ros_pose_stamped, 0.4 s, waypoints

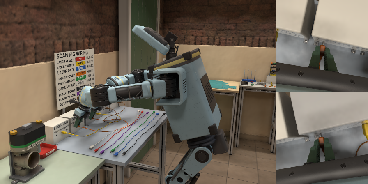R 615 59 880, 42 0 -91, 0 -100 0, 12. L 616 226 880, 42 0 -91, 0 -100 0, 12. Base. Camera -290 1531 1454, 35 -91 -23, -93 -36 1
right_pose: {position: {x: 0.6148, y: 0.0587, z: 0.8804}, orientation: {x: 0.977, y: -0.002, z: 0.213, w: 0.000}}
right_gripper: {position: 0.0117}
left_pose: {position: {x: 0.6158, y: 0.2263, z: 0.8804}, orientation: {x: -0.977, y: 0.000, z: -0.214, w: 0.001}}
left_gripper: {position: 0.0117}
base: {forward: 0.0000, left: 0.0000, turn_left: 0.000}

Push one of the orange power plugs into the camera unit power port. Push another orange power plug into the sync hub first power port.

right_pose: {position: {x: 0.6319, y: 0.0589, z: 0.8804}, orientation: {x: 0.977, y: -0.006, z: 0.213, w: 0.002}}
right_gripper: {position: 0.0000}
left_pose: {position: {x: 0.6329, y: 0.2265, z: 0.8804}, orientation: {x: -0.977, y: -0.003, z: -0.214, w: 0.003}}
left_gripper: {position: 0.0000}
base: {forward: 0.0002, left: 0.0001, turn_left: 0.000}
